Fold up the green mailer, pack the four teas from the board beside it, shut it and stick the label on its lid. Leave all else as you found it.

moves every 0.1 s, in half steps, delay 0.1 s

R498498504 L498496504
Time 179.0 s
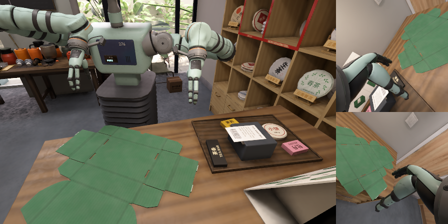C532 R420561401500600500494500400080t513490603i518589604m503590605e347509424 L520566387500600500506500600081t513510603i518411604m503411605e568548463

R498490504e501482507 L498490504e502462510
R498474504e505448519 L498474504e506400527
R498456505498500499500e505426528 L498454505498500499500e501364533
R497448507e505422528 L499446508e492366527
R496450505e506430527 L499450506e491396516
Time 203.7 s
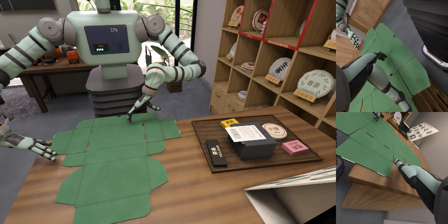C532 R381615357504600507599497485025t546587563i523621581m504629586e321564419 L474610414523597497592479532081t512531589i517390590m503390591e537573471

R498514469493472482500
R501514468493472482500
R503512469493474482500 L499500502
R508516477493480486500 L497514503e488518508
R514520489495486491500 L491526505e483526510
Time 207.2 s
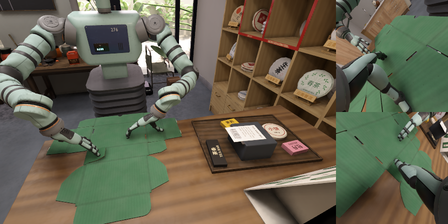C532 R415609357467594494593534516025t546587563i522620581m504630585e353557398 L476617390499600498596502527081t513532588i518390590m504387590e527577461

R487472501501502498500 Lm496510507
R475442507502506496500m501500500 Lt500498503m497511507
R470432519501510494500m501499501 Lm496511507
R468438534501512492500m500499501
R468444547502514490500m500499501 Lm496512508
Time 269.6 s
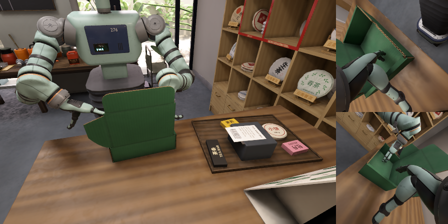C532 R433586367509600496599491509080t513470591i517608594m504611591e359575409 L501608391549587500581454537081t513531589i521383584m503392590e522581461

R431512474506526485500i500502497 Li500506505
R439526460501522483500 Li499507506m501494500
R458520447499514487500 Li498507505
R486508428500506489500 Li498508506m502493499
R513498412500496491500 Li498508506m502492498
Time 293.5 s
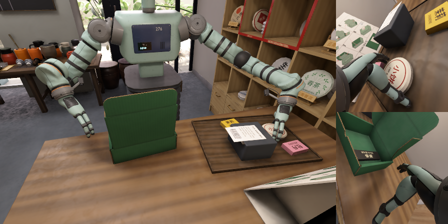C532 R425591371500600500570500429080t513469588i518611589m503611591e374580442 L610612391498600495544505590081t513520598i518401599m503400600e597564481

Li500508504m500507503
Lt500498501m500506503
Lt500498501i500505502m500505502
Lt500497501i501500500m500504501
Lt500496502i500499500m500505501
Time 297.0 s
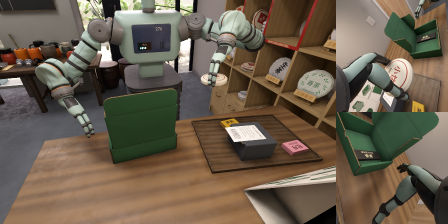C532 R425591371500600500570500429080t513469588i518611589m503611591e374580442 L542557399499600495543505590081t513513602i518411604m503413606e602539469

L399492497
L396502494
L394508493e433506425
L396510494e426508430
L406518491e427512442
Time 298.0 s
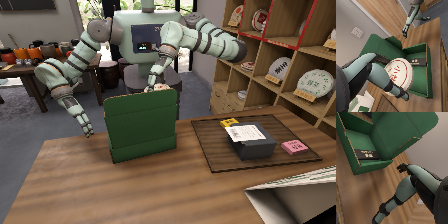C532 R424591371500600500570500429080t513469588i518611589m503611591e374580442 L489568392499600496544504590081t513513602i518411604m503413606e569544437

L481592463t498487502i499511503m502508500
L488594467
L498592475
L508588486t498490502i499513504m501511501
L513578495
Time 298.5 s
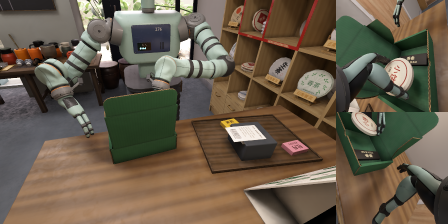C532 R425591371500600500570500429080t513469588i518611589m503611591e374580442 L484594382498600496544505590081t513510603i518409604m504411605e561560439

L512566499
L505552502
L501538503
L501522503t500488502m501509500
L504508502
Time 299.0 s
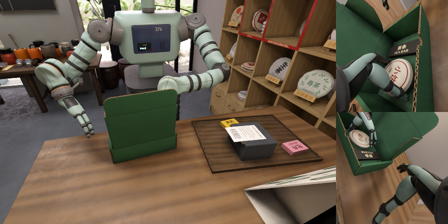C532 R425591371500600500570500429080t513469588i518611589m503611591e374580442 L485611381498600495544505590081t512513602i518411604m504413606e560568444

hold
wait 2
Lt500495501i499506502m500505500
L501496503t499500500i500499500m500501500
L501494503t500501500m500499500
L502486501t500502500i500499500m500498500
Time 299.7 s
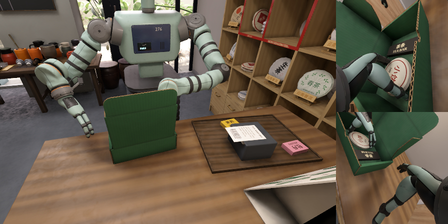C532 R425591371500600500570500429080t513469588i518611589m503611591e374580442 L485612381498600495544505590081t513513602i518410604m504412605e560569444

L503446503t500501500i500498499m500497499
L507408510t500501499i500496498
L515400522t500506496i500492495m500492495
L525404533t500508495i500490494m500489494
L536412547t499506496i500494496m500492495e548452499
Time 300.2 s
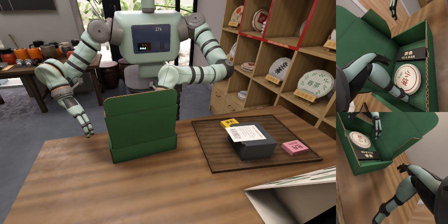C532 R425591371500600500570500429080t513469588i518611589m503611591e374580442 L486599382498600495544506590081t513515601i518408603m504409605e563562442

L544418559t500503498
L551422562
L555428559503498499500t500499500
L565442546503496497500
L578460527502492495500
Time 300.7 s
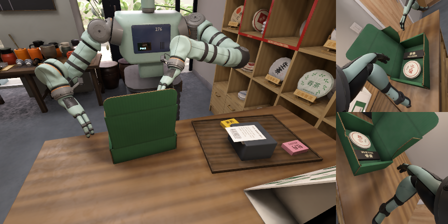C532 R425591371500600500570500429080t513469588i518611589m503611591e374580442 L498576396498600494543506590081t513522597i518400598m504400599e579549445

L593480508502488495500
L604494493503484493500
L609500486501482492500
L608504484501482492500e539496554
L605508480501482492500
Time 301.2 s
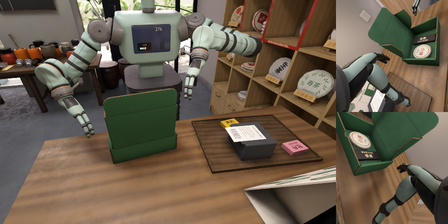C532 R425591371500600500570500429080t513469588i518611589m503611591e374580442 L525570398504600495532503595081t513521597i518400598m504400599e595542458

L602514477500480489500
L600520472500480489500
L599524469500482489500
L598526466500482491500
L598526466500480491500
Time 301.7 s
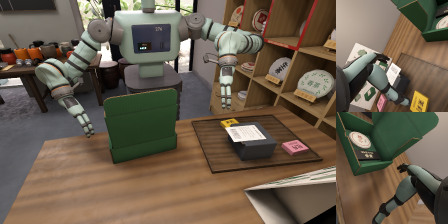C532 R425591371500600500570500429080t513469588i518611589m503611591e374580442 L554575391513599498515500599081t513521597i518400598m504400599e601541469

L598526466500480491500
L597528468500480491500
L597526468500480489500
L598526466500482489500
L596526466498482490500
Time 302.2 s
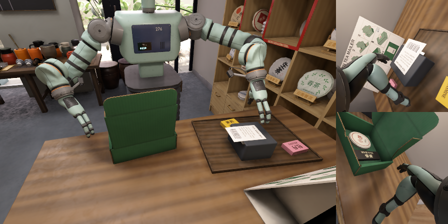C532 R425591371500600500570500429080t513469588i518611589m503611591e374580442 L582583381520598503496498600081t513521597i518400598m504400599e602543471

L596526466498480490500
L594528465500480489500
L589532467500482489500
L576546472498484490500
L557554479497488492500
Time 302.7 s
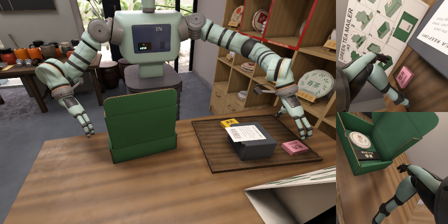C532 R425591371500600500570500429080t513469588i518611589m503611591e374580442 L609592371527596508478498597081t513521597i518400598m504400599e597546464

L529534489498494495500
L506508496
hold
hold
hold
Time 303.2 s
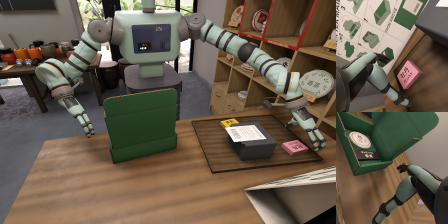C532 R425591371500600500570500429080t513469588i518611589m503611591e374580443 L617600368530595509472500596081t513521597i518400598m504400599e593549460

hold
L497498501
hold
hold
hold
L497522501t500495503i500506504m500505504
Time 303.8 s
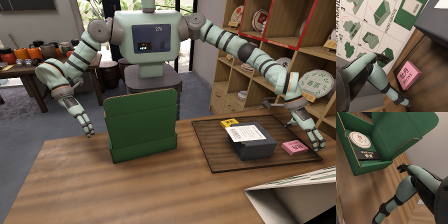C532 R425591371500600500570500429080t513469588i518611589m503611591e374580442 L617600368530595509472500596081t513521597i518400598m504400599e593549460

L495546502t500490506i500511506m500511506
L497544503t500489506i500513507m500512506
L499534502i500514504m500513503
L501516503t500493502i500511502m500511501
L498502504t500490501m500505500
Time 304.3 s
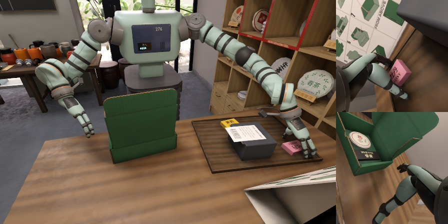C532 R425591371500600500570500429080t513469588i518611589m503611591e374580442 L617610368530595509472500596081t512510603i518416605m504414605e591553459

Lt500493501i500501500m500501500
Lt500496501i500504500m500504500
Lt500498500i500501500m500503500
Lt500495500i500503500m500502500
Lt501488501i500506501m500502501
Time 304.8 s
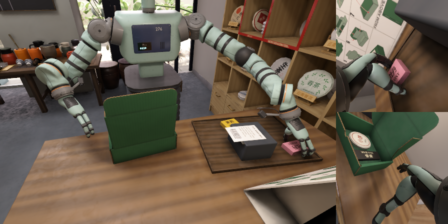C532 R425591371500600500570500429080t513469588i518611589m503611591e374580443 L617610368530595509472500596068t512502605i518422605m504420605e591554459

Lt500499500i499500500m500501500
Lt500503500i500497500m499500500
hold
Lm500499500
hold
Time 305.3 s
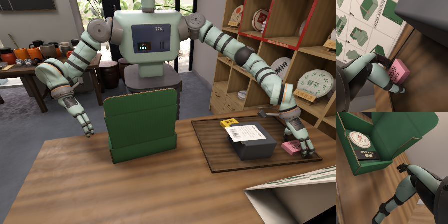C532 R425591371500600500570500429080t513469588i518611589m503611591e374580443 L617610368530595509472500596068t512500605i518420606m503420605e591554459

Lt500497500i500504500m500505500
Lm500505500
Li500504500m500505500
Lt500498500i500504500m500505500
Lt500498500i500504500m500505500
Lt500498500i500504500m500505500
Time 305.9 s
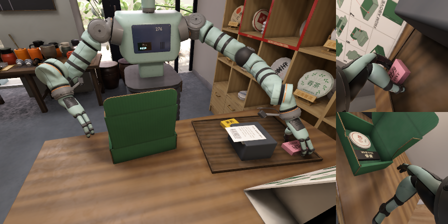C532 R425591371500600500570500429080t513469588i518611589m503611591e374580443 L617610368530595509472500596059t513497605i518425606m503426605e591554459

Lt500498500i500504500m500505500
Lt500497500i500504500m500505500
Li500504500m500505500
Li500505500m500505500
Lt500497500i500505500m500505500
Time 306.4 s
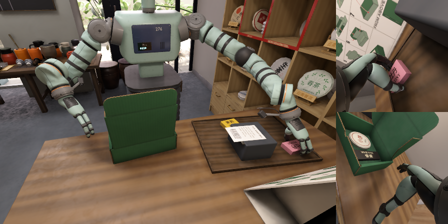C532 R425591371500600500570500429080t513469588i518611589m503611591e374580442 L617610368530595509472500596050t513494605i518431606m503433605e591554459

Lt500501500i500505500m500501500
Lt500502500i500505500
Li500506500
Lt500496500i500502500m500502500
Lt501488499i500504499m500504499
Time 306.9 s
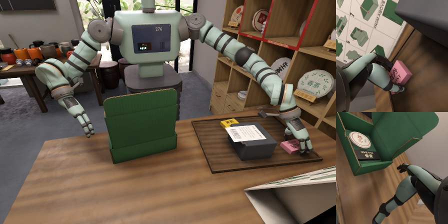C532 R425591371500600500570500429080t513469588i518611589m503611591e374580443 L617610368530595509472500596047t513496605i518438606m503436605e591554459

Lt501481498i500507498m500506498
Li500509498
Lt501482498i499512497m500508498
hold
hold
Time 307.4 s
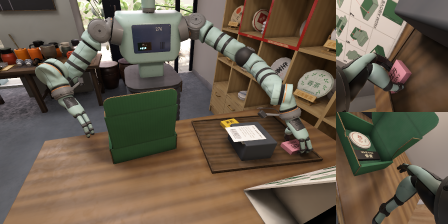C532 R425591371500600500570500429080t513469588i518611589m503611591e374580442 L617610368530595509472500596043t513492605i518437605m503437605e591554459

L491464505t500483498
L482432507500504500500
L461424514500510500500
L441424520500514500500
L429426521502518501500e523470521
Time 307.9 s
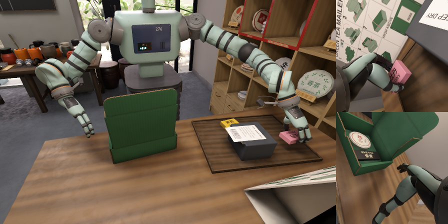C532 R425591371500600500570500429080t513469588i518611589m503611591e374580443 L612599369531595507476500597042t513493604i517438605m503438605e595550462

L424426524502520501500
L422426525502518501500
L420430524502518501500
L413440523501516503500
L408454525501512503500
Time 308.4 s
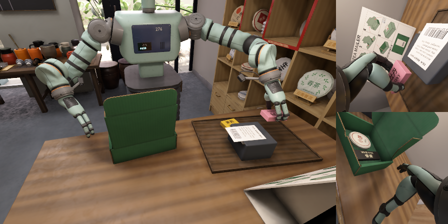C532 R425591371500600500570500429080t513469588i518611589m503611591e374580442 L589578375532595501494500600042t513493604i517438605m503438605e600543467

L402466525502508501500
L397476525
L396480524502504501500
L395480526
L395482526500504500500
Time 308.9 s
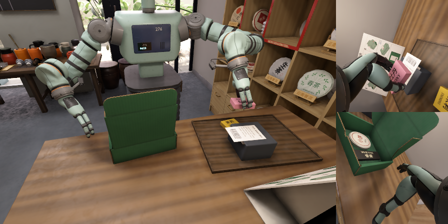C532 R425591371500600500570500429080t513469588i518611589m503611591e374580442 L562571382532595500500500600042t513493604i517438605m503438605e597540462

L395482526
L397480525502504501500
L397480525502504501500
L397480525501504503500
L397480525499504502500
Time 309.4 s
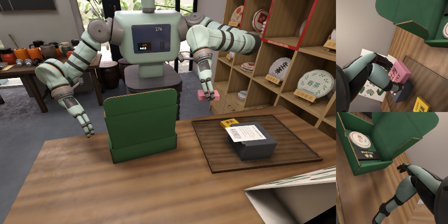C532 R425591371500600500570500429080t513469588i518611589m503611591e374580442 L532566389532595499504500600042t513493604i517438605m503438605e587537448

L397480527500504500500t499482498i500511498
L397482525502504501500
L402486520502504501500
L404494515500504500500e424484460
L412514496499506502500e424516469
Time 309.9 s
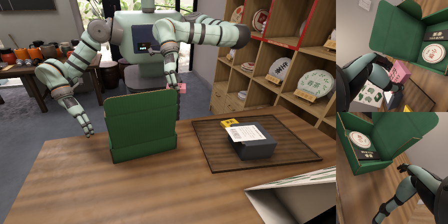C532 R425591371500600500570500429080t513469588i518611589m503611591e374580442 L507563394532595498507500600042t512493604i517438605m503438605e568527433

L422536479499506502500e426542479
L430550465499506502500
L431558459499508502500
L432562457499508502500
L432562455497508501500
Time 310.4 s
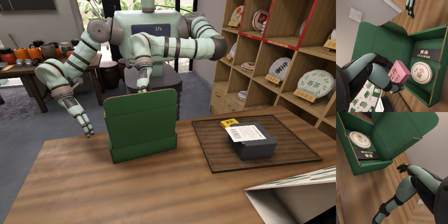C532 R425591371500600500570500429080t513469588i518611589m503611591e374580442 L482576386532595497513499599042t512493604i517438605m503438605e546536427

L434562456497508503500
L440562458497508503500
L455566467
L472568479497504501500t502482498i500510498e457516508
L487562490e474504504
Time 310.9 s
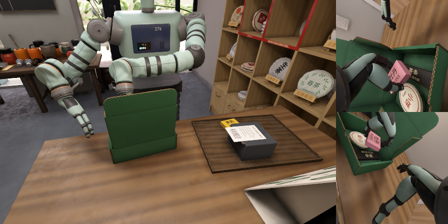C532 R424591371500600500570500429080t513469588i518611589m503611591e374580442 L465594375532595495518499598042t511493604i517438605m503438605e526545429

L499554497e488500503
L504542502e493496501
L504530502e493494501
L504514502e496496500
hold
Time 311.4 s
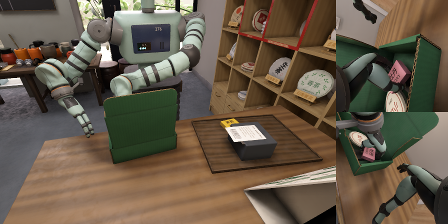C532 R425591371500600500570500429080t513469588i518611589m503611591e374580442 L464607374531595494519500598042t512493604i518438605m503438605e521545429

L501498503
hold
Lt501487499i500508499m500505499
L503494503t500496500i500503500m500502500
L503492503t500501500i500499500m500499500
L501492503t500501500i500499500m500499500
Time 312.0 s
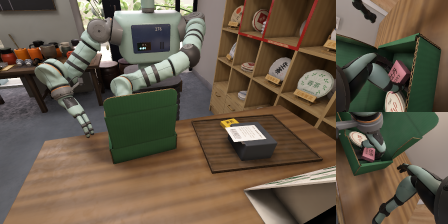C532 R425591371500600500570500429080t513469588i518611589m503611591e374580442 L464607374531595494519500598044t512494604i518438605m503437605e521545429

L501484503t500501500i500498500m500498500
L503450503499500502500t500502500i500498500m500498500e509466489
L508418508t500505500i500492500m500493500e520444485
L524416519501496503500t500509500i500486500m500486500
L540428533501494503500t500507500i500486500m500486500
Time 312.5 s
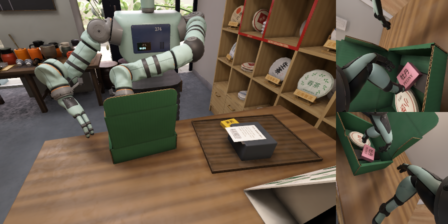C532 R425591371500600500570500429080t513469588i518611589m503611591e374580442 L465595375530595494519501598053t512498604i518432606m503432605e524538427

L558446547500492504500t500503500
L571460557500488504500t500498500
L577468564502488505500
L580470566501488507500m501500500
L582474562502488505500
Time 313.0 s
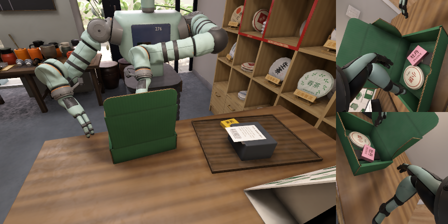C532 R425591371500600500570500429080t513469588i518611589m503611591e374580442 L483583389525597495510502599068t512501605i518420605m503420605e545529426

L583478554502486505500
L590486539502486505500
L598494526502486505500
L603502515501486507500
L606506507501486507500
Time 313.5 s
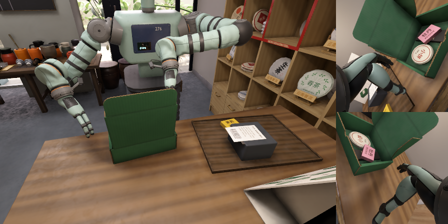C532 R425591371500600500570500429080t513469588i518611589m503611591e374580443 L504579399519598498499503600068t512501605i518420605m504421605e569524434

L607506505501486507500
L605508505499486506500
L602512506499486506500
L602516507499486508500
L600524507499486508500
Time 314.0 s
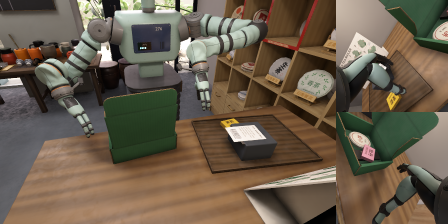C532 R425591371500600500570500429080t513469588i518611589m503611591e374580443 L536583400511599500484502599068t512501605i518420605m504421605e593526453

L597532508500484509500
L596536509500484509500
L592540510499486508500
L579548509498488505500e517506545
L561554509500490504500
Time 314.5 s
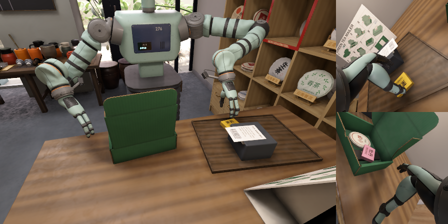C532 R425591371500600500570500429080t513469588i518611589m503611591e374580443 L560592402503600501472500596068t512501605i518420605m504421605e605528474

L533534506499494502500
hold
L499498502
hold
L499500502
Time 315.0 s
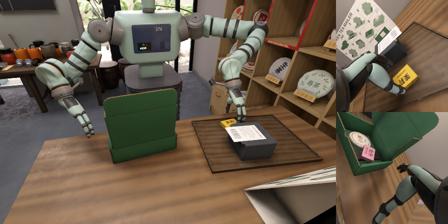C532 R425591371500600500570500429080t513469588i518611589m503611591e374580442 L569600402501600500467500594068t512501605i518420605m504421605e606530478

L497522503
L496542505
L498544504
L499534502
L499518502
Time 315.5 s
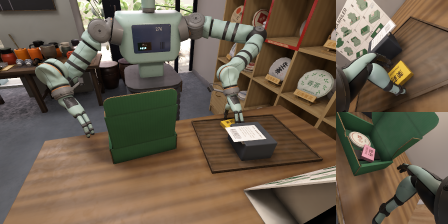C532 R425591371500600500570500429080t513469588i518611589m503611591e374580442 L568609403501600500467500594068t512501605i518420605m504421605e606535477

L497502501499500502500
L499498502
hold
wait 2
Lt500495500i500504500m500505500
hold
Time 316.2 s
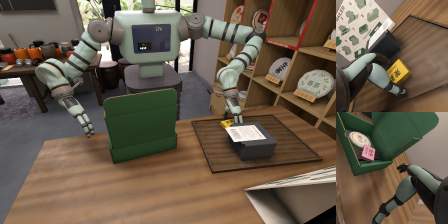C532 R425591371500600500570500429080t513469588i518611589m503611591e374580442 L568611403500600500467500594068t512501605i518420605m504421605e605536477

Li500504500
Lt500495500i500504500m500505500
Lt500495500i500504500m500505500
Li500504500m500505500
Lt500496500i500504500m500505500
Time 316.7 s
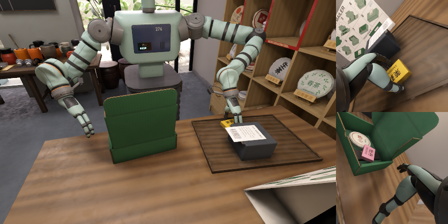C532 R425591371500600500570500429080t513469588i518611589m503611591e374580442 L568611403500600500467500594053t513493605i518427605m504429606e605536477

Lt500496500i500505500m500505500
Lt500496500m500505500
Lt500496500i500505500m500502500
Lt500501500i500505500m500500499
Lt500500499i500500499m500501500
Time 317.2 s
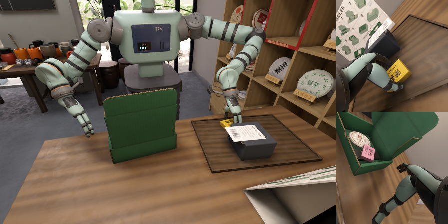C532 R425591371500600500570500429080t513469588i518611589m503611591e374580442 L568611403500600500467500594046t513491605i518432605m504433606e605536477

Lt500493499i500503499m500503499
Lt501485498i500506499m500505499
Lt501482498i500510499m500506499
Lm500506499
Lt501483498i499511499m500508499
hold
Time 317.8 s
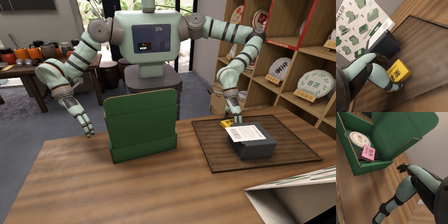C532 R425591371500600500570500429080t513469588i518611589m503611591e374580442 L568611403500600500467500594043t513489604i518434605m504433605e605536477

hold
hold
L490468502
L476442500
L450442500
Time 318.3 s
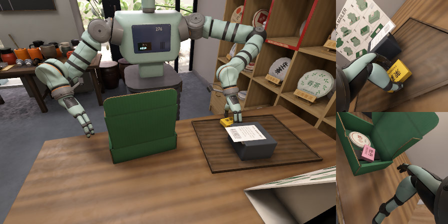C532 R425591371500600500570500429080t513469588i518611589m503611591e374580442 L566606403500600500467500594043t513489604i517434605m504434606e606535477

L425452498
L409460497e471500437
L403464497
L401464496
L399462495
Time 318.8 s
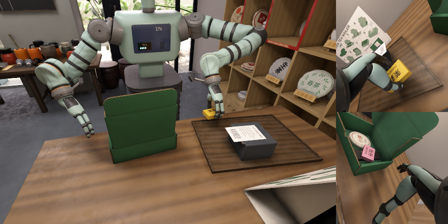C532 R425591371500600500570500429080t513469588i518611589m503611591e374580442 L544595402500600500467500594043t513489604i517434605m504434606e600533464

L400462498
L400464498
L401466496
L401472496
L398480493
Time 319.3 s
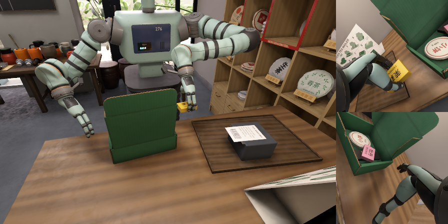C532 R425591371500600500570500429080t513469588i518611589m503611591e374580442 L519586400500600500467500594043t513489604i517434605m504434606e582532443

L401488487
L411498474
L424510460
L443526445
L459540434
